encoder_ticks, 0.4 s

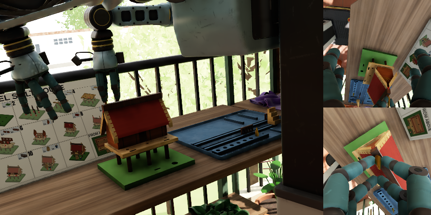R joints 79 0 -85 74 74 -94 114, 466 67 239, 6 -6 -100, 76 -64 8, 7, tips 19 -10 130, 19 13 130, -19 6 130, -19 -5 130. L joints 47 71 -47 115 88 -88 -137, 423 277 258, 2 -21 -98, 100 7 0, 112, tips 19 66 131, 19 -66 131, -19 -66 131, -19 66 131. Torso joints 798. Base. Camera -298 556 398, 73 -65 -23, -68 -73 -11
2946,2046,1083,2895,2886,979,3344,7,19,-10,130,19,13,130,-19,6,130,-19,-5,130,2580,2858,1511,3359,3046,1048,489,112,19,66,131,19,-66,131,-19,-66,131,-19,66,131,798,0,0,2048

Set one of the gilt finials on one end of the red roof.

2941,2047,1080,2896,2883,984,3345,0,19,-1,126,19,-4,122,-19,-8,123,-19,8,123,2580,2859,1511,3359,3046,1048,489,111,19,66,131,19,-66,131,-19,-66,131,-19,66,131,798,0,0,2048
